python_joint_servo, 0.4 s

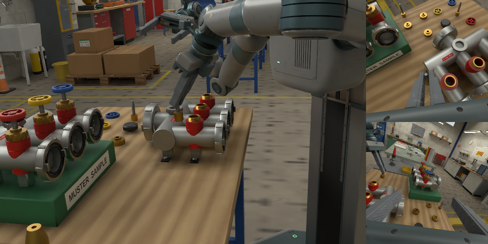R joints -9 42 74 136 -72 87 -24, 372 -457 331, 83 50 -24, 55 -81 21, 128. L joints 103 28 -98 128 76 -55 -137, 502 -52 199, 24 -49 -84, -90 -44 1, 11. Torso joints 683. Base. Camera 950 925 513, -40 -85 -33, -89 45 -6
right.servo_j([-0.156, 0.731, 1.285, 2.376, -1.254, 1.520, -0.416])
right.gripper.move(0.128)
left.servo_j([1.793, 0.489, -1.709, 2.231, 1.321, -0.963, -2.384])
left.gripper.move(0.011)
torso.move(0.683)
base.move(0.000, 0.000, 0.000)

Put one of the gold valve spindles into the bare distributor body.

left.servo_j([1.806, 0.511, -1.662, 2.280, 1.425, -0.880, -2.604])
left.gripper.move(0.000)
